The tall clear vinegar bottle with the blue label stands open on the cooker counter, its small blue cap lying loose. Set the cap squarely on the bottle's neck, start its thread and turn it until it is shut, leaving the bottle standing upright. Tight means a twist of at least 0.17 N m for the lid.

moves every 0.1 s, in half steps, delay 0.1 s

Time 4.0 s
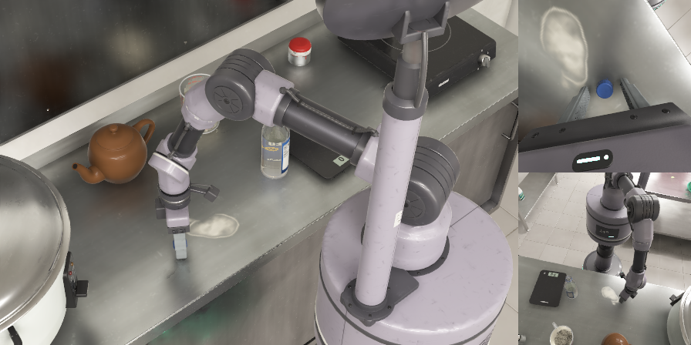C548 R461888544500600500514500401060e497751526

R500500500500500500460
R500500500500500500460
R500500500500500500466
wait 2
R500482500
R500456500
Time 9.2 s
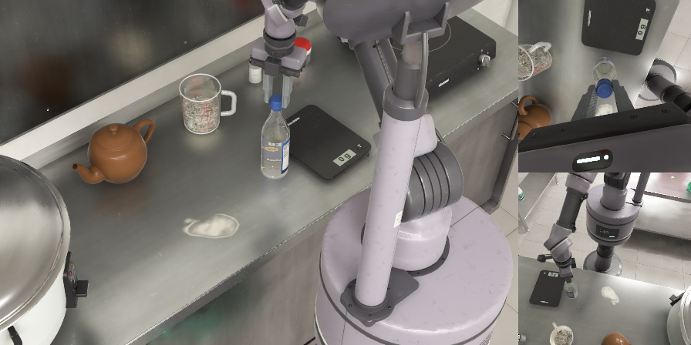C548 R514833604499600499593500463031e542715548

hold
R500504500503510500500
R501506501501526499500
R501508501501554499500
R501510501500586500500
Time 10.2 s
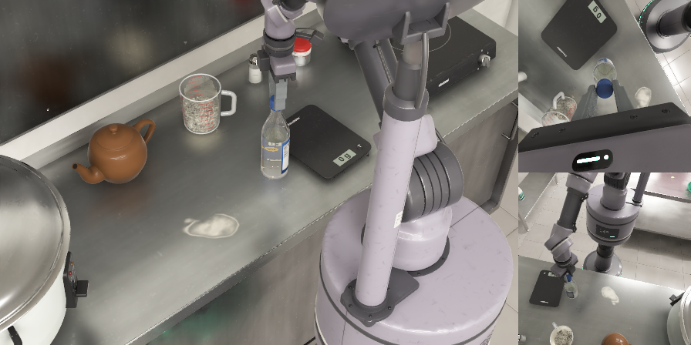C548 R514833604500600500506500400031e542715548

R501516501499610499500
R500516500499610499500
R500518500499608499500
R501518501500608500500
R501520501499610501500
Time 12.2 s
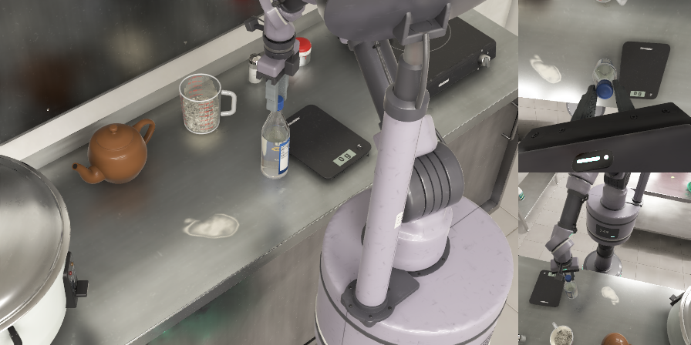C548 R514835604500600501553500585031e541716548

hold
hold
hold
R500518500
R500512500
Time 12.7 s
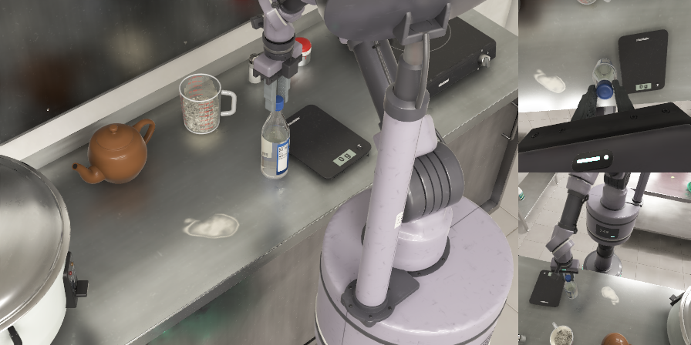C548 R514835604500600501566499575031e541716548

R500508500
R500504500
R500502500
hold
hold
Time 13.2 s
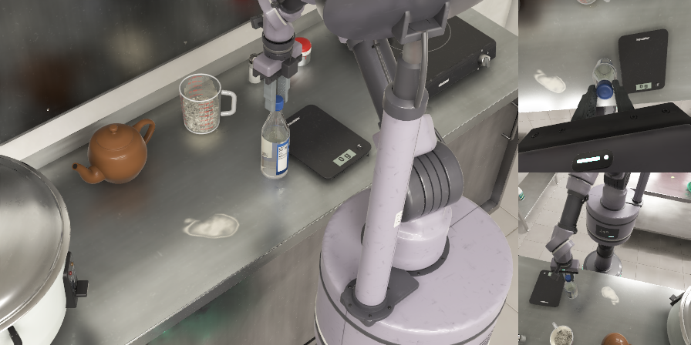C548 R514835604500600500566500575031e541716548

hold
R501502499499502501530
hold
R500502500
hold
hold
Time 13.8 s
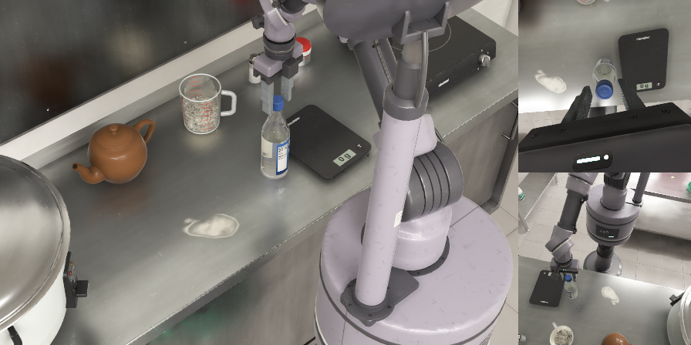C548 R514835604500600500567500574061e542716548

hold
R500496500
R500476500
R500452500
R501428499
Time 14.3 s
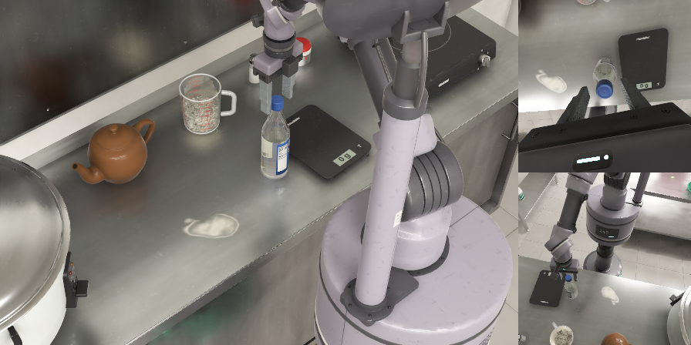C548 R514833604499600500567500574061e542715548

R500416500
R500424500
R500444500
R500470500499500499500
hold
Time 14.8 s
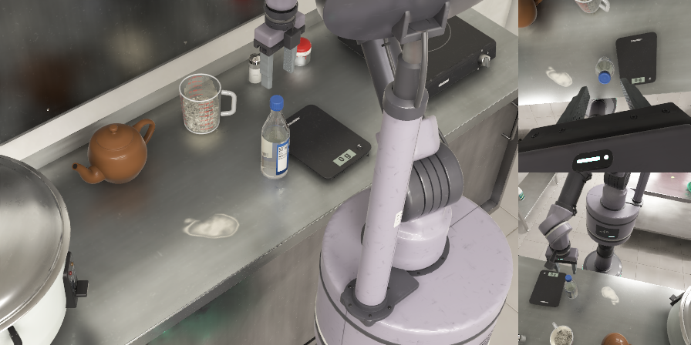C548 R514813604499600500567500574061e545706541

hold
hold
hold
hold
hold
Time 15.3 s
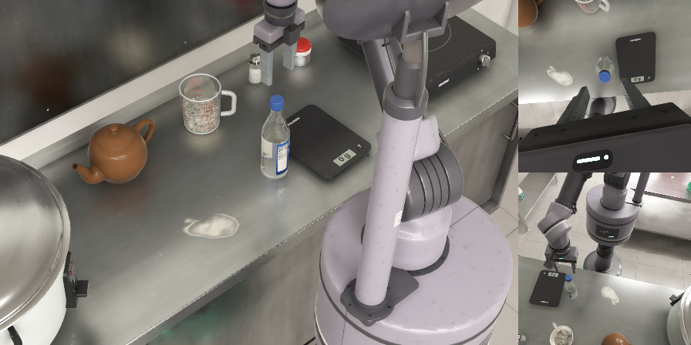C548 R514813604500600500567500574061e545707541

hold
hold
hold
hold
hold
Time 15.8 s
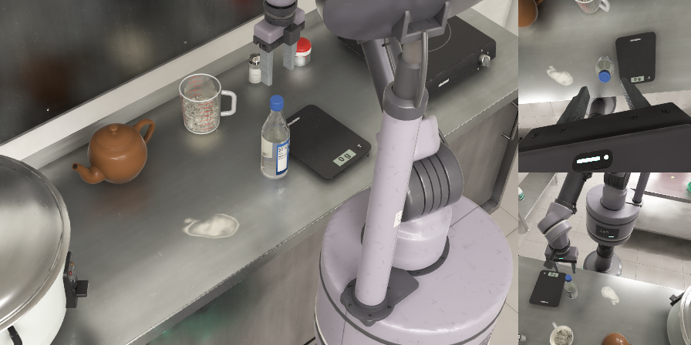C548 R514813604500600500567500574061e545707541

done
